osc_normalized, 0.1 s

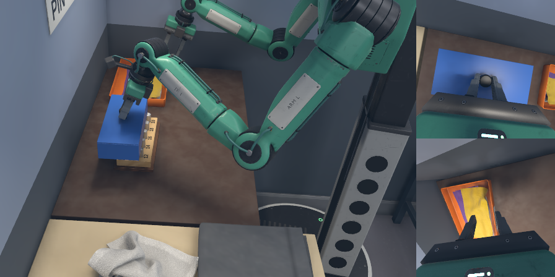R 634 -302 125, 31 6 -95, -93 -18 -31, 45. L 647 213 165, 37 6 -93, 19 -98 2, 27. Base. Camera 272 1252 899, 9 -80 -60, -98 -18 8

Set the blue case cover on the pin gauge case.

[0.000, 0.000, 0.000, 0.000, 0.000, 0.000, 0.18, -0.026, -0.056, 0.003, 0.000, 0.000, 0.000, 0.78, 0.000, 0.000, 0.000]
